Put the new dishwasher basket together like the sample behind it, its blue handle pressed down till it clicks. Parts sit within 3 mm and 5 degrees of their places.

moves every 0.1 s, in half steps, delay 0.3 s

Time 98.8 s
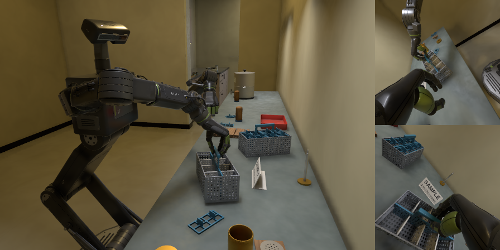C516 R526591473497600498599503510006t516532625i524553626m504554626r488555621l473551609e452520416 L521579539500600499505501600024t516472624i524434626m506434625r490460566l479461560e489570616

hold
hold
hold
hold
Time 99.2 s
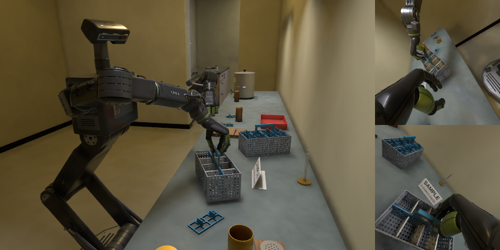C516 R526590473497600498599503510006t516531625i525552626m504554625r488555621l473551609e451520417 L521579539500600499505501600024t516472624i524434626m506434625r490460566l479461560e489570616

R496496509500510500500
R497496518500520500500
R496496525500526500500t502525491i495485493
R496498528500530500500
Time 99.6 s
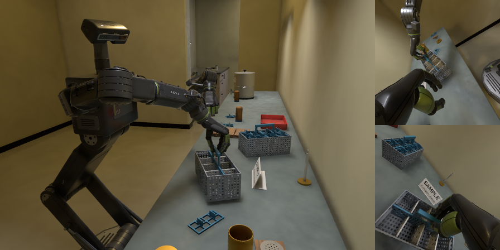C516 R526590473498600498599503510006t516531625i525552626m504554625r488555621l473551609e451520417 L521579539500600499505501600024t516472624i524434626m506434625r490460566l479461560e489570616

R496498528500530500500
R495500524500526500500i494484493e525492534
R498504515500518500500
R498506508500510500500
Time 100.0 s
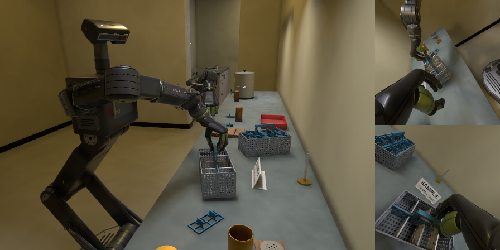C516 R526590477497600499600503491006t516531625i526551625m504554625r488555621l473551609e456519422 L521579539500600499505501600024t516472624i524434626m506434625r490460566l479461560e489570616

R497506502t504524491i501486494
R497504499
R497502499
hold
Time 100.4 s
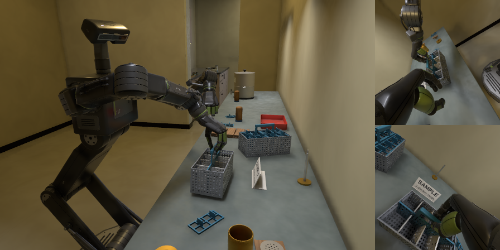C516 R526592481497600499597502477006t514532625i517554626m504553625r488553620l473551609e460518427 L521579540500600499505501600024t516472624i524434626m506434625r490460566l479461560e489570616

hold
hold
R496500498t501512497i501492498m500497499 Lt499512501i500488500m500488500
Rt499500500i500499500m500499500 Lt499524501i500476500m500476500
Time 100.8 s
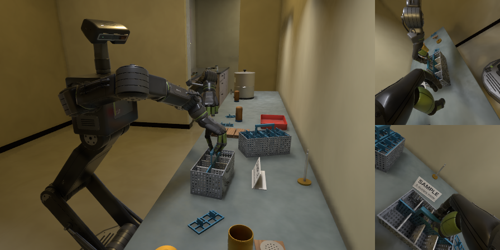C516 R526593482497600499597502477006t515532624i518554626m504553625r488553620l473551609e460519427 L521579539500600499505501600024t516472624i524434626m506434625r490460566l479461560e489570616

Rt500498500i499502500m500502500r500502500l500502500 Lt500524500i500476500m500476500
Rt500496499i499507500m500504499r500505500l500505500
R497498499t500492499i499513499m500513499r500510500l499514501
R497492499t500481499i501519499m500520500r500522501l499526501 L498496501
R497480499t500473500i502530499m500531501r500527502l499530501 L498496515502498499500
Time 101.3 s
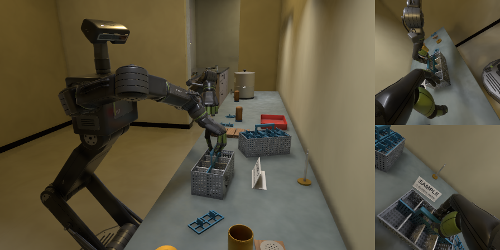C516 R526593482498600499597502477009t515530625i518555627m504554625r488554620l473551609e460519427 L521579540500600499505501600066t515493625i524412626m506412626r490460566l479461560e489570616

R497470499i502525499m500524501r500522502l499524499 L498496536503492498500
R498464497i502515499m500516500r500516500l501516497 L500496567505486497500
R498462489498496501500t500497500r500510499 L502494594505480497500
R500460461494486497500l501505498e470480473 L502492606505476497500
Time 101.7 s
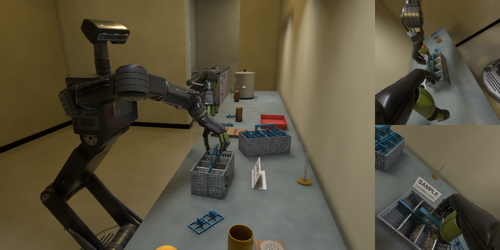C516 R526591481497600499597502477050t515512624i518577626m504576625r488576622l471578611e460518427 L521579541500600500504500600077t515499624i524407626m506407626r490460566l479461560e488570617

R504458428489474493500e451480452 L503494607507476496500
R503468407486468492500 L501494604507478496500
R503480403484468493500 L503492603507478496500
R504486405485466495500 L504494605507476496500
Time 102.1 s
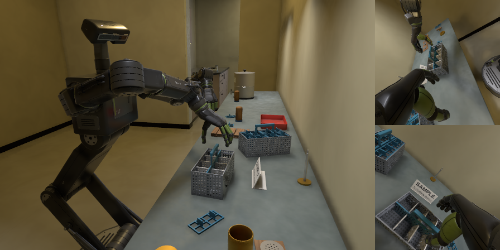C516 R526584478498600497598501482076t515501624i520592625m504592625r488593622l472594608e456515424 L522578560502600503490497599077t515499624i524407626m506407626r490460566l479461560e479566631

R505484406484466496500 L504494605506476494500e414398563
R505486418484472496500 L502492590506482494500e417348549
R503488431486476496500 L501492576506486494500e434340523
R501490432487478498500 L502494573504484495500e446380504
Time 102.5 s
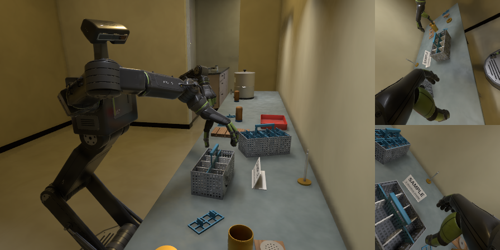C516 R528579457505599486600496507076t515501624i520592625m504592625r488593621l472595607e444515412 L523577584504600508472493596077t515499624i524407626m506407626r490460566l479461560e463555647

R504486421485474498500 L504492589503480494500e450416497
R505486414483470499500 L503494603505478492500e450442497
R502486429486476499500 L503492607505476492500e454458497
R500490453490484499500 L502494606505476492500
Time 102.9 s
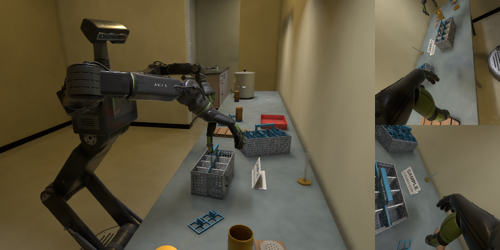C516 R529576440510597477596496527076t515501624i520592625m504592625r488593621l472595607e436516406 L524577602506599512460491591077t515499624i524407626m506407626r490460566l479461560e447525653

R498496478 L503494607505476492500
R499498494498498501500 L503494607505478492500
R499498498498500501500 L503494607507478491500
R498498501 L502494606507478491500e488494500
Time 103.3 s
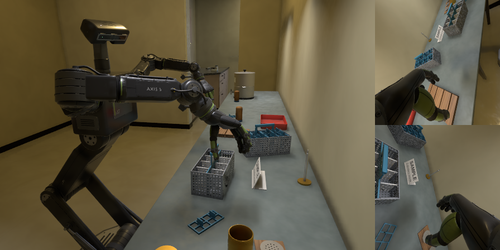C516 R530574425515594470590499544076t515501624i520592625m504592625r488593621l472595607e431519403 L525576625509598517444491582077t515499624i524407626m506407626r490460566l479461560e437515652

L502494606505478492500
L502492606505476492500
L501492604504476491500
L501494604506478490500
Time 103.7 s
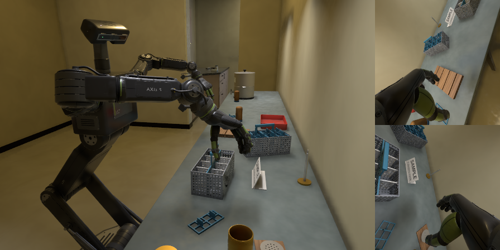C516 R531574425515594469590500544076t515501624i520592625m504592625r488593621l472595607e431519403 L527575650512597522430493571077t515499624i524407626m506407626r490460566l479461560e433514652

L502494606506478490500
L504492600504480491500e517520501
L502494578502484492500
L499496549503488494500
